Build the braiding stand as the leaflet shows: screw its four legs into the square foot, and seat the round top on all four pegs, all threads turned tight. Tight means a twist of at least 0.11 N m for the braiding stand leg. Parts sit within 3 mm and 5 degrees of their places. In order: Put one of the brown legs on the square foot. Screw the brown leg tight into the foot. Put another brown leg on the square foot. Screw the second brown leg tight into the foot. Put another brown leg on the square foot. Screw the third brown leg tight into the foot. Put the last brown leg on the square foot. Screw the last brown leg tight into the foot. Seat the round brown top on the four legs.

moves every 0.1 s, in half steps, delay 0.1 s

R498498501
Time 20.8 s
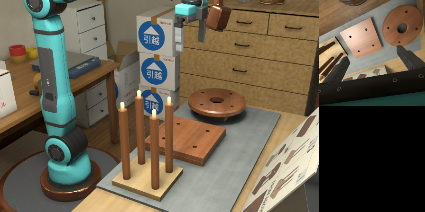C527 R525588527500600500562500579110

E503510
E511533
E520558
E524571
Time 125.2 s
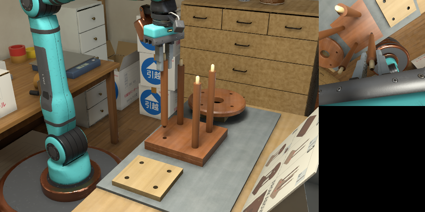C527 R504597503500600500424500435021

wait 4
R497498500
hold
hold
R497510500
R498522499
R498536499
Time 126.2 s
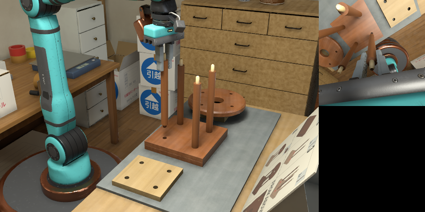C527 R504597503500600500424500435021

R498542499
R497540500
R497532500
R497522500
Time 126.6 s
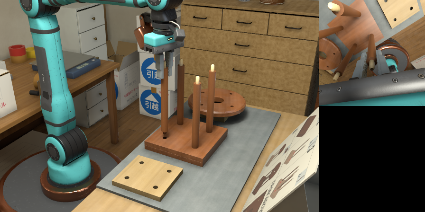C527 R504604502500600500424500435021

R497514500
R499510502
R499508502500506500500
R499506502500546500500
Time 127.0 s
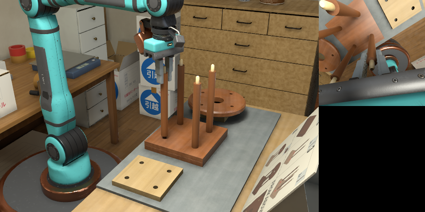C527 R504607502500600500424500435021

R499502502500590500500
R499502502500628500500
R499504502500644500500
R499504502500652500500
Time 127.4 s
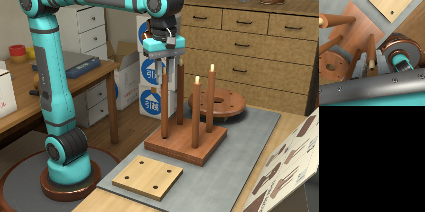C527 R504607502500600500403500476021

R500504500500654500500
R500504500500654500500
R498504501499654498500
R498504501499654498500
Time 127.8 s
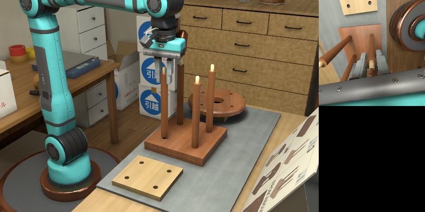C527 R504607502500600500417500555021

R500504500500656500500
R500504500500656500500
R500504500500656500500
R500504500500654500500
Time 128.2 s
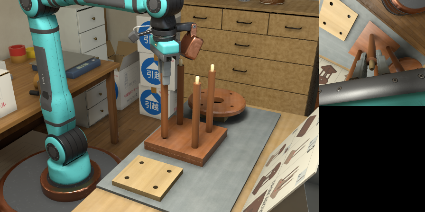C527 R504607502500600500496500600021

R500504500500654500500
R500504500500654500500
R500504500500656500500
R500504500500656500500
